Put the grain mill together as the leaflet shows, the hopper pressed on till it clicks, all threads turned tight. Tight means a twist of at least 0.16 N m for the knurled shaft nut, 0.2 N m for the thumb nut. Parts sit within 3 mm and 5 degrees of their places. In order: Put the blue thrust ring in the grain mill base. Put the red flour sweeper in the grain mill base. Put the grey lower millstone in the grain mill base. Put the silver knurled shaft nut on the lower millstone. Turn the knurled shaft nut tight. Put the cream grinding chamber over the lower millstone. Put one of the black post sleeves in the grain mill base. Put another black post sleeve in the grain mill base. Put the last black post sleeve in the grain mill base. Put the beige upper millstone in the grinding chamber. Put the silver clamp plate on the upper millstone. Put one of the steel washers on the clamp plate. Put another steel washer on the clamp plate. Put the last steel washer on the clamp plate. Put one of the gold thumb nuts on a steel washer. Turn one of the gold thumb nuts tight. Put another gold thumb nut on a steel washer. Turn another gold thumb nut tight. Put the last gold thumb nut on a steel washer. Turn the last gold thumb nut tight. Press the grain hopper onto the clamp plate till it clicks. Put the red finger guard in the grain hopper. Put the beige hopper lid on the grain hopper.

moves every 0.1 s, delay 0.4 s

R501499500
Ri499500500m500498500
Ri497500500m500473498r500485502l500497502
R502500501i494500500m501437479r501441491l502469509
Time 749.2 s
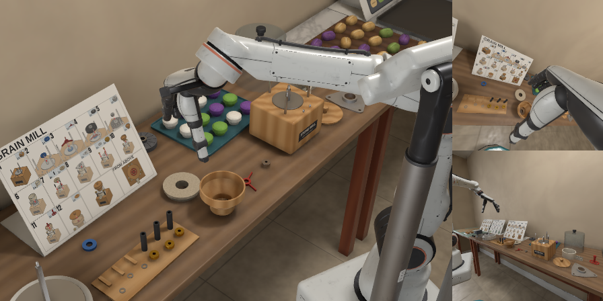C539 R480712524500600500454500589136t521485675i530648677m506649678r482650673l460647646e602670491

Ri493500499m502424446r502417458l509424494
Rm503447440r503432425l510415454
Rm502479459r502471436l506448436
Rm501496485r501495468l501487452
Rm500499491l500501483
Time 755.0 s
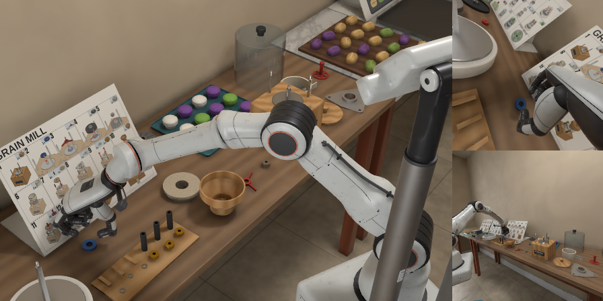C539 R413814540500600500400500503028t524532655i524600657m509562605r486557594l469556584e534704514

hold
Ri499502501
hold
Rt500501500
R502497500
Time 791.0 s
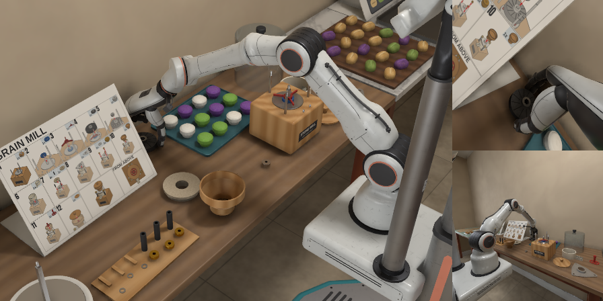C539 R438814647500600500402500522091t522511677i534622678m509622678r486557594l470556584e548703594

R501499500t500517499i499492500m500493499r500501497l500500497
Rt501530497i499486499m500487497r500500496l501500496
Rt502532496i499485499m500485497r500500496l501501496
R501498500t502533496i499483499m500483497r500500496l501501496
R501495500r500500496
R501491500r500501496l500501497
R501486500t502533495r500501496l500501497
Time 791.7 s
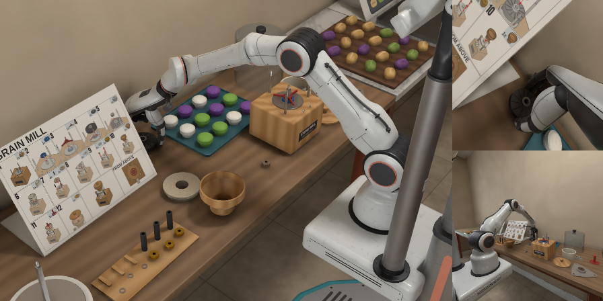C539 R438814648501600500403501522082t521515677i534619678m509618678r486557590l470556581e548703594

R501484500
R501482500r499501496l500501497
R501482500
R501487500
Rr500502498l500501498
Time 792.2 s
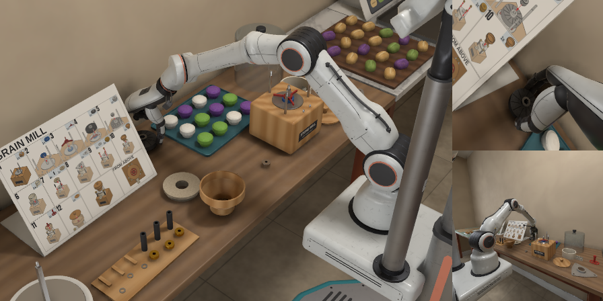C539 R438811648501600500403501522082t521515677i534619678m509617678r486558584l470558576e549702594

hold
hold
hold
hold
hold
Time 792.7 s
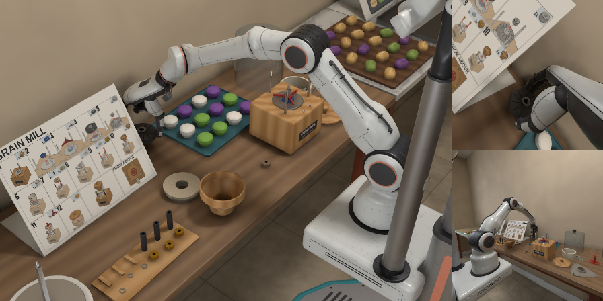C539 R438806648501600500403501522082t521515677i534619678m509617678r486560580l469559572e550700593

hold
R502498499
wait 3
R501483500t503533495r500501499
R501468500
R502453500
R504450500
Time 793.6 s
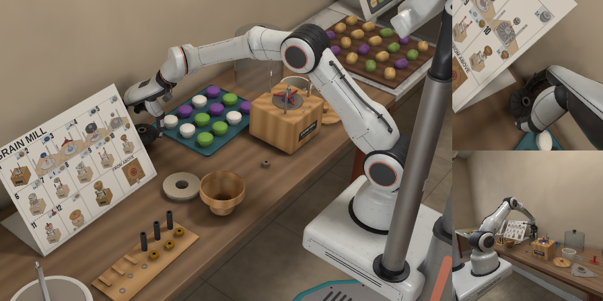C539 R438806647501600500403501522082t521515677i534619678m509617678r486560580l469560572e551700593

R508447502
R515450502
R523457503500499499500
R531463504499498499500
R540470506499497500500
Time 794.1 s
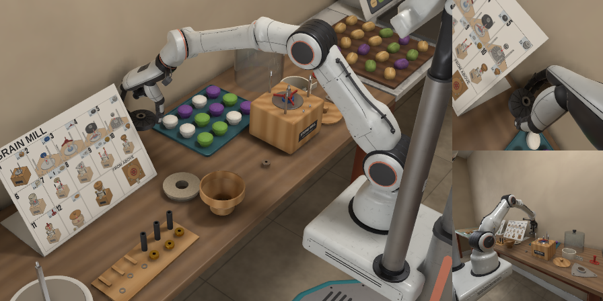C539 R439786648500600500403500522082t522515677i534619678m509617678r486561579l469560572e556693589

R546475506499497500500
R550480507499497499500
R553483507499497499500
R553487507499497499500
R554488507499497499500
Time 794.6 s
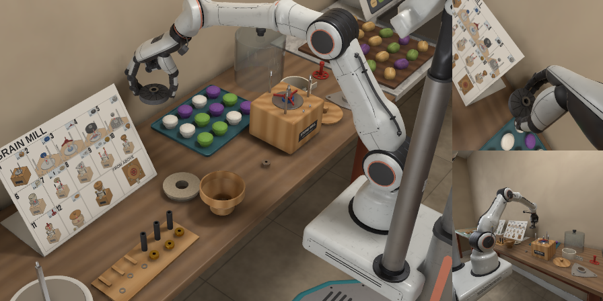C539 R452768649500600500402500520082t522515677i534619678m509617678r486561579l469560572e567685586

R554489508499497499500
R554490508499497499500
R554492507499497498500
R554493507499497498500
R555494507499497498500
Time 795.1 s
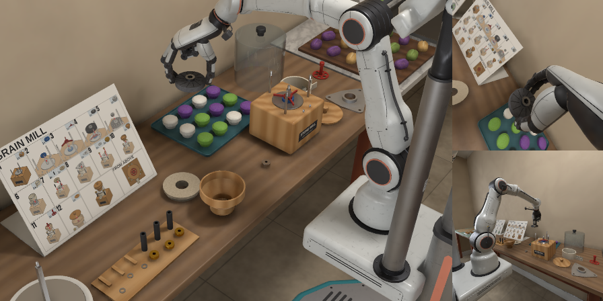C539 R482759654499600500401499514082t522515677i534619678m509617678r486561579l469560572e587675578

R556496507499497498500
R555497507499497499500
R555498508499497499500
R553499507499497498500
R552500507499497497500
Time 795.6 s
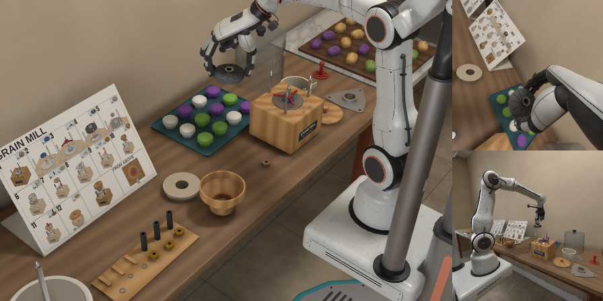C539 R511755658499600500400499509082t522515677i534619678m509617678r486561579l469560572e598672572

R548501506499497498500
R539503505499497498500
R529508503499498498500
R520513502
R511518501
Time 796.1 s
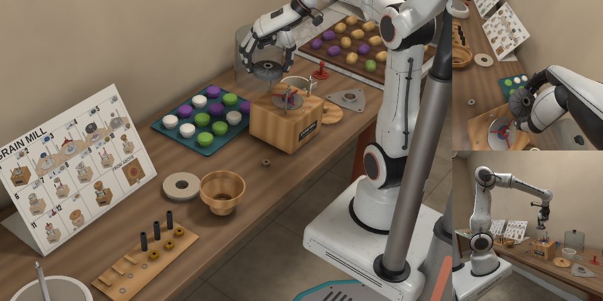C539 R540755661499600500400499503082t522515677i534619678m509617678r486561579l469560572e603671569

R506519501
R502513500
hold
R500498499
hold
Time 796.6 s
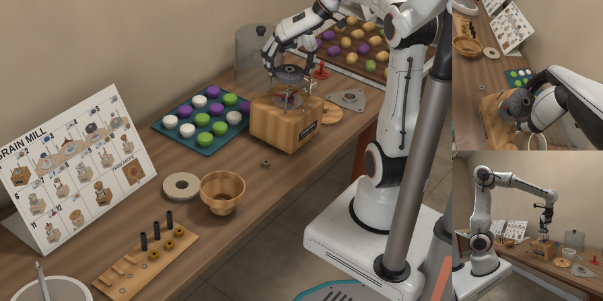C539 R551761663500600499400500501082t522515677i534619678m509617678r486561579l469560572e604671571

hold
hold
hold
R500499499
hold
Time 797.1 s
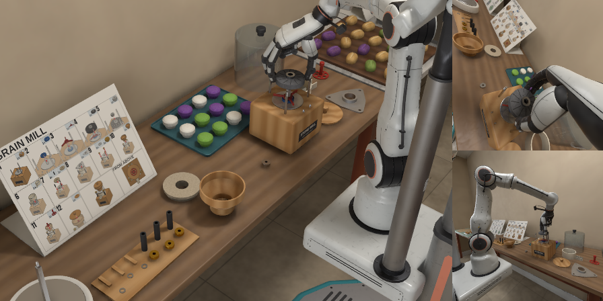C539 R552764663501600499400501501082t522515677i534619678m509617678r486561579l469560572e603671571

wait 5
R499505500
R499512500500499501500
R500514499
R501512499
R500512499
R500512500
R500511499
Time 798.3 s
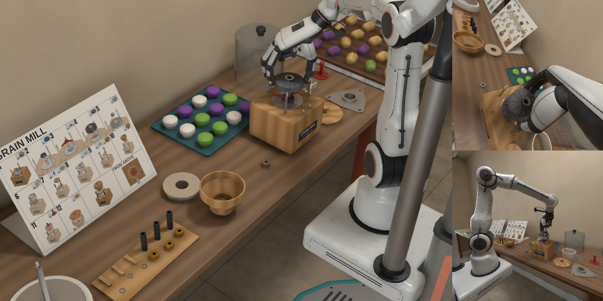C539 R551768663500600498400500500082t522515677i534619678m509617678r486561579l469560572e603672573

R500510499
R500508499t501533495i498483498
R500505499
hold
hold
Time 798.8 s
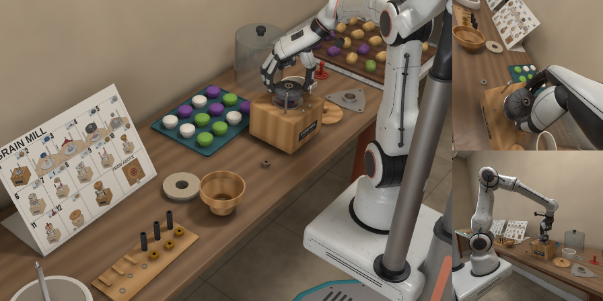C539 R551775663500600498400500500082t522515677i534619678m509617678r486561579l469560572e603672575

hold
R501500500t501517499i499492500m500492499
Rt501500500i500499500m500499500
Rt500499500i500501500m500501500
Rt500499500i500501500m500501500
Rt500499500i500502500m500502500
Rt500498500i500503500m500503500
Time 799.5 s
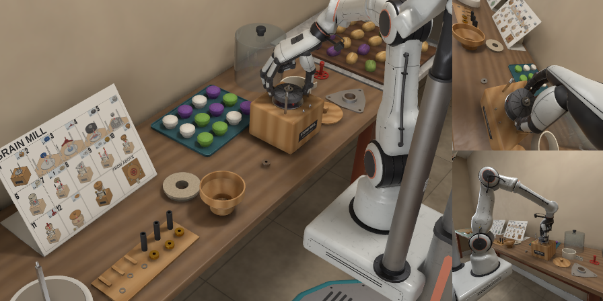C539 R551777663500600499400500500084t522514677i534619678m509618678r486561579l469560572e603672576

R500499499t499493500i500507500m500508500r500498505l501498505
Rt499494500i500505500l500498504
Rt499497500i499502500m500504500r500498510l501497507
Rr500498507l500499503
R501496500r499500505l501500502
R501491499r500500503l501500502
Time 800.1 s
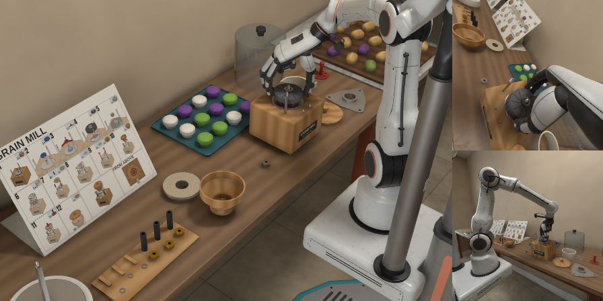C539 R551777663500600499400500500096t522508677i534626678m509625678r486560582l469558574e603672576

R500484499r500500503
R500478499l500500502
R500473500r500499502l500500502
R500472500l500500502
R500475500l500500502
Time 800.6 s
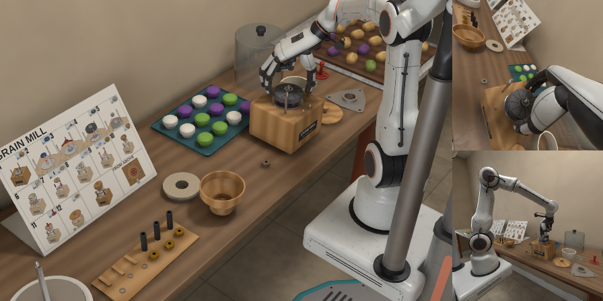C539 R551775663500600499400500500099t521506677i533626678m509627678r486558591l469557579e603672575

R500480499l500500502
R500487500l501499502
R500494499
hold
hold
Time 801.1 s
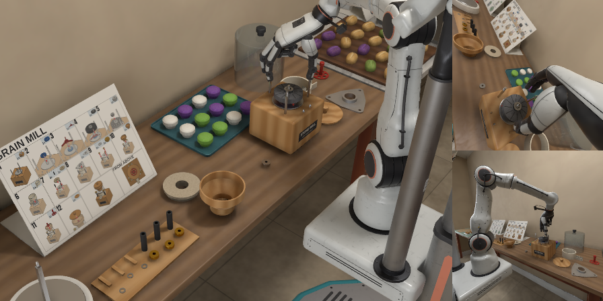C539 R551761663500600499400500500099t521506677i533626678m509627678r486557594l469556583e604671570

hold
R500487499t500505500i500495500m500494500
R500474498t500511500i500489500m500489500
R498472493t500512500i500488500m500488500
R496478490500501500500t500511500i500488500m500488500
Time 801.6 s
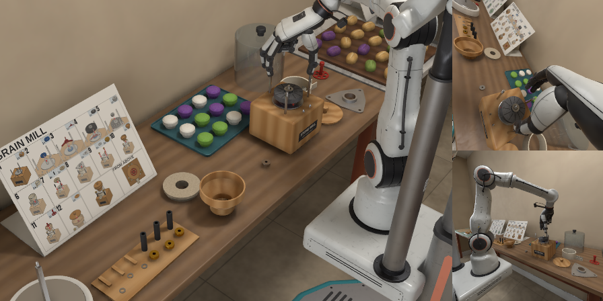C539 R551759663500600499400500500099t521506677i533626678m509627678r486557594l470555585e604671570

R496487489500506500500t500510500i500488500m500488500
R497494491500513500500t500509500i500488500m500488500
R497498492500517500500t500509500i500488500m500488500
R497499491500518500500t500510500i500489500m500490500
R497500490500518500500t500510500i500494500m500495500
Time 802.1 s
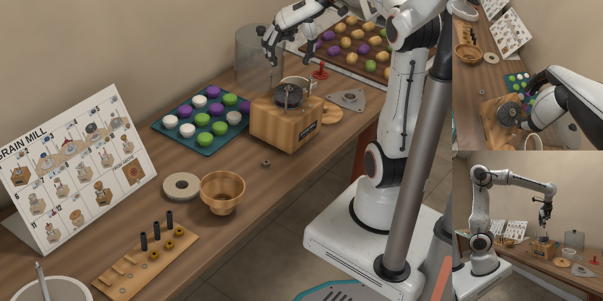C539 R550748660500600499400500502069t521520677i533611678m509611678r486557594l470555585e604670566

R496501489501518500500t500501500
R495503487501518500500t501506499i500495499m500495499r500501497l500500498
R495504486501518500500t500504500i500499500m500499500r500501500l501500500
R495505486501518500500t500506499i500497499m500498499r500500499l500500499
R495505486501518500500t499500500i500502500m500501500r500500502l500500501
